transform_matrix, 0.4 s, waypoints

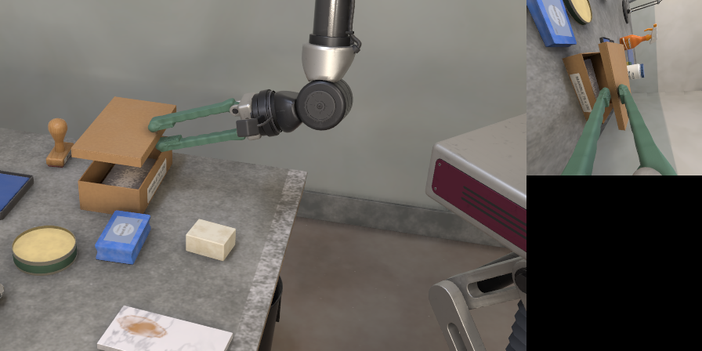R 529 376 107, 66 67 -34, 24 24 94, 16. Camera -424 867 689, 69 -50 -52, -56 -83 5
matrix: -0.711 0.239 0.662 0.529 0.703 0.241 0.669 0.376 0.000 0.941 -0.340 0.107; gripper: 0.016

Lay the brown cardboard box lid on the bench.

matrix: -0.708 0.281 0.648 0.444 0.706 0.276 0.652 0.275 0.004 0.919 -0.394 0.096; gripper: 0.011
